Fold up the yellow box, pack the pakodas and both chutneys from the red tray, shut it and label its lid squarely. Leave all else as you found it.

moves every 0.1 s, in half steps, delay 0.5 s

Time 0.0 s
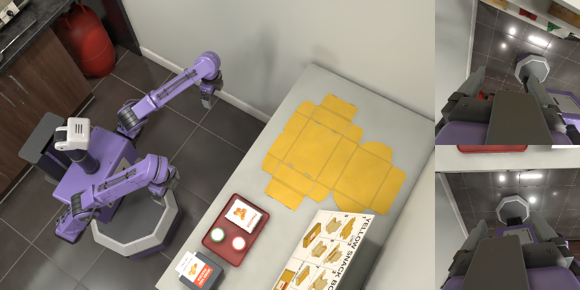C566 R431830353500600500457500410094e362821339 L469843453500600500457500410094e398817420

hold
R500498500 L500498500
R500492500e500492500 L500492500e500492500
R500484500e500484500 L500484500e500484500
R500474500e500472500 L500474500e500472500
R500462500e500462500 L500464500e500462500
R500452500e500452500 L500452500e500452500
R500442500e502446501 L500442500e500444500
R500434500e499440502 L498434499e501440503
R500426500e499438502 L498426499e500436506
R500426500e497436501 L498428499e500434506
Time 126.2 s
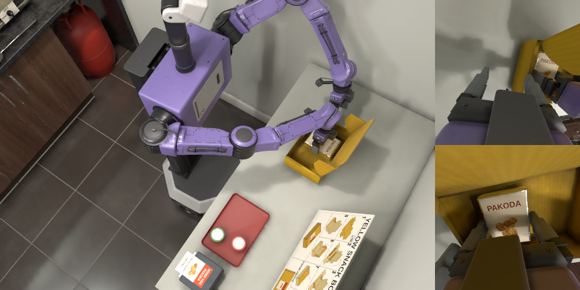C566 R577873413506600496438500421094e497803382 L595866439507594468440478423078e549759503

R397492388495500496500e426470348
R395502383495500496497e415474359
R393508382495500496500e406482371
R393508380495500496497e396488379
R393510380495500496500e388494389 L500504500
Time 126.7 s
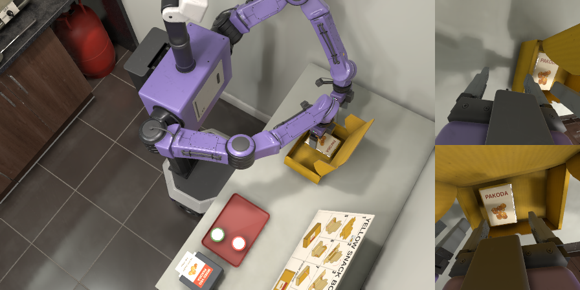C566 R570857409506600495439500421089e495794369 L595866439507594467440478423078e549759503

R395508381493500495497e380498399
R395508381493500495500e371502408
R395510381493500495497e365508418
R395510381493500495500e360510431
R395510381493500495497e349518440
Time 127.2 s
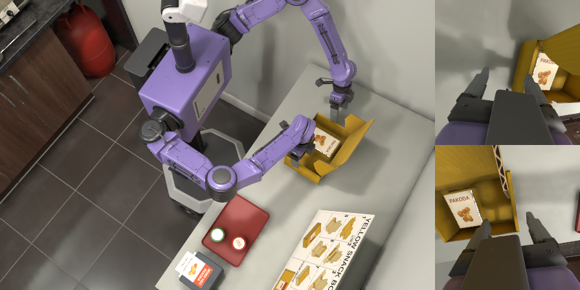C566 R550856387511599492439500421080e479789341 L595866439507594468440478423078e549759503

R395510381493500495500
R396508379493500495500
R396508379494500493500
R396508379
R396510379495500496500
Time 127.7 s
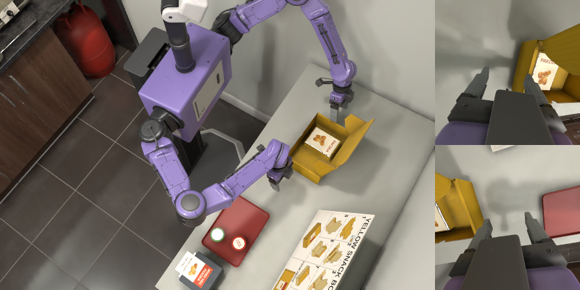C566 R531857365515598489439500421074e455789324 L595866439507594468440478423077e549758502

R397514382495502496497
R400532385
R409550391
R425558409
R443556429499500502500
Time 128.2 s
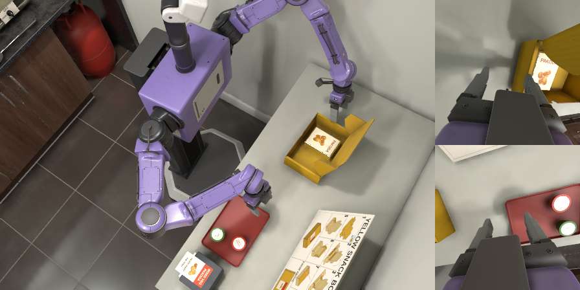C566 R511858342520597485439500421071e424793317 L595866439507594468440478423077e549759503

R466540458
R481522477
hold
hold
R501502498
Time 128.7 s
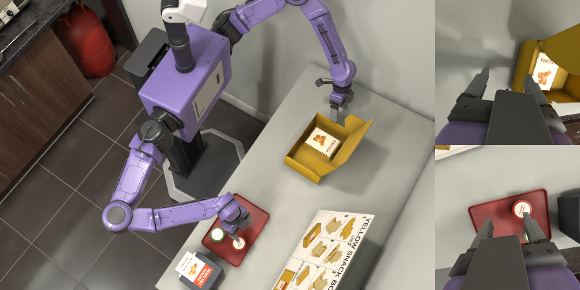C566 R491866320522596483439500421068e396798323 L595866439507594468440478423077e549759502

hold
hold
hold
R506520496500500500497
R511540489
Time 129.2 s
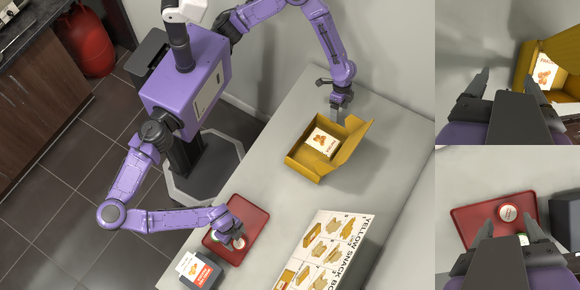C566 R488869316522596483439500421068e394799324 L595866439507594468440478423077e549759502

R513550488
R512546487
R508530492
hold
R503506499500500500497
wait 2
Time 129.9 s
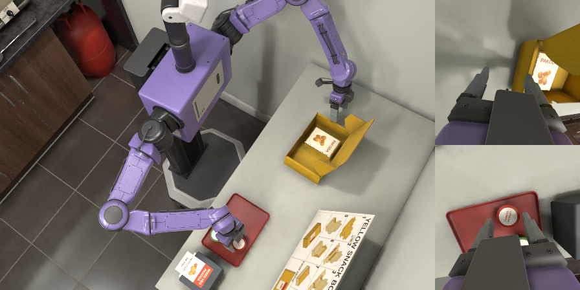C566 R489875314521596483439500421065e397799323 L595866439507594468440478423077e549759502

R501500498500500500497
hold
R501500498500500500497
hold
R502500501500500500497
